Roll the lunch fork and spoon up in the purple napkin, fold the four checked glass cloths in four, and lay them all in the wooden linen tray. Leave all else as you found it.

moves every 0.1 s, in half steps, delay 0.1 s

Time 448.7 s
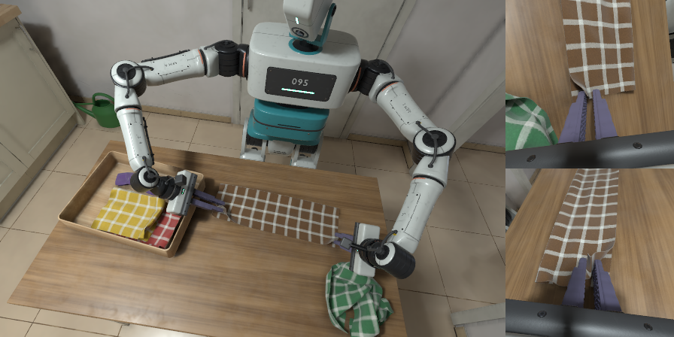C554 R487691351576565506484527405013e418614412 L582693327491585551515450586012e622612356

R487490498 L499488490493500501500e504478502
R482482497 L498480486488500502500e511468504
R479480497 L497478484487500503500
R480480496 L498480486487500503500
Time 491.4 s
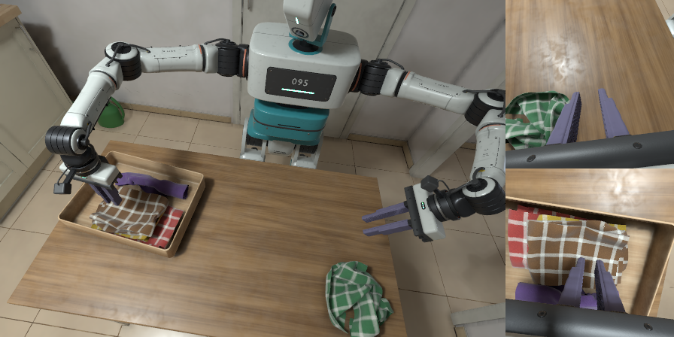C554 R407674343500600500403500525018e417603418 L590659323444582510517500599030e665600382

R482516497500500500500
R482518500
R480518498
R482518497
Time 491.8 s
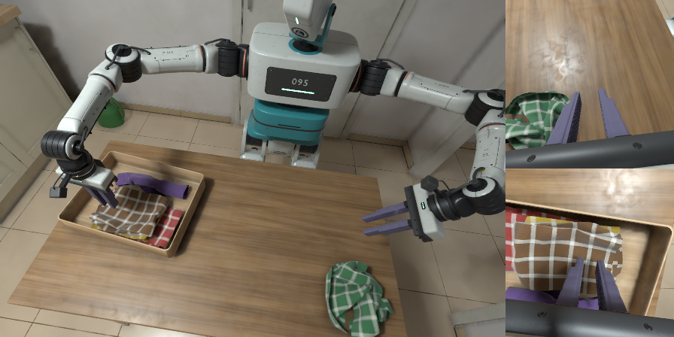C554 R403678343500600501403500525021e417605416 L590659323444582510517500599030e665600382

R485518497
R483518499
R485520497
R489522496
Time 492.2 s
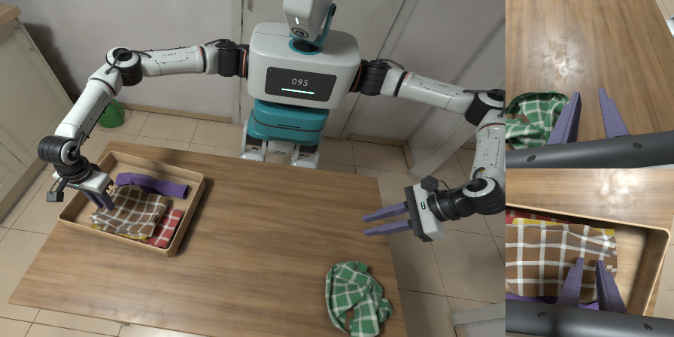C554 R399682343500600501403500525021e418607414 L590659323444582510517500599030e665600382

R492522494
R495524494
R497522490
R497520490
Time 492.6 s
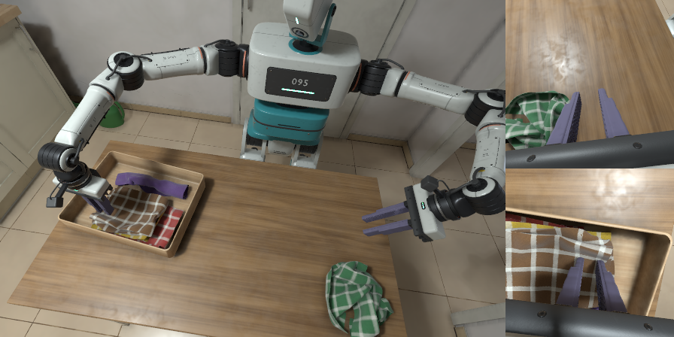C554 R397687342500600501403500525021e419609412 L590659323444582510517500599030e665600382

R495518485
R496516480
R495512478
R495508478
